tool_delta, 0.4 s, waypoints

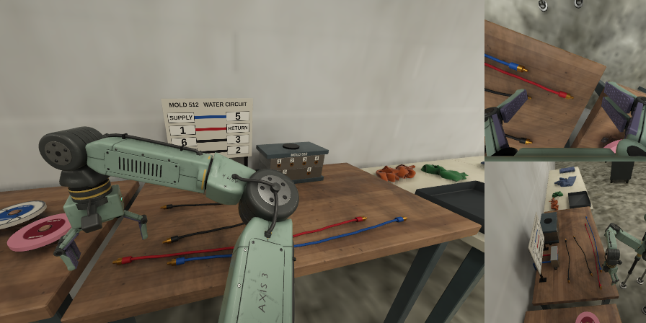R -302 336 306, 0 100 0, -85 0 -53, 120. Base. Head -32 21. Camera 447, 0 36 93, 100 0 0

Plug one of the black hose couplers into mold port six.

R500500500500500500501 B528434449
